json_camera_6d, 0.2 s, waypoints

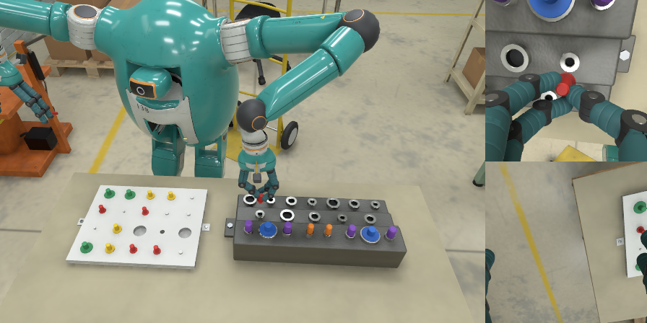R -578 -129 943, 0 73 69, 97 16 -17, 126, tips 0 -75 146, 12 74 147, -12 74 147. L 44 81 928, 10 77 63, -99 3 11, 0, tips 0 8 144, 12 -12 147, -12 -1 143. Base. Camera 830, 0 -73 -69
{"right": {"position": [-0.578, -0.129, 0.943], "rotation": [0.230, -0.668, 0.708, 0.973, 0.157, -0.168], "gripper": 0.126, "thumb": [0.000, -0.075, 0.146], "index": [0.012, 0.074, 0.147], "middle": [-0.012, 0.074, 0.147]}, "left": {"position": [0.044, 0.081, 0.928], "rotation": [-0.065, 0.640, -0.766, -0.993, 0.033, 0.112], "gripper": 0.000, "thumb": [0.000, 0.008, 0.144], "index": [0.012, -0.012, 0.147], "middle": [-0.012, -0.001, 0.143]}, "base": [0.000, 0.000, 0.000]}

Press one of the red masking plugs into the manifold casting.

{"right": {"position": [-0.578, -0.129, 0.943], "rotation": [0.230, -0.668, 0.708, 0.973, 0.157, -0.168], "gripper": 0.126, "thumb": [0.000, -0.075, 0.146], "index": [0.012, 0.074, 0.147], "middle": [-0.012, 0.074, 0.147]}, "left": {"position": [0.044, 0.101, 0.936], "rotation": [-0.067, 0.628, -0.775, -0.989, 0.060, 0.135], "gripper": 0.000, "thumb": [0.000, -0.002, 0.139], "index": [0.012, 0.004, 0.140], "middle": [-0.012, 0.002, 0.142]}, "base": [0.000, 0.000, 0.000]}
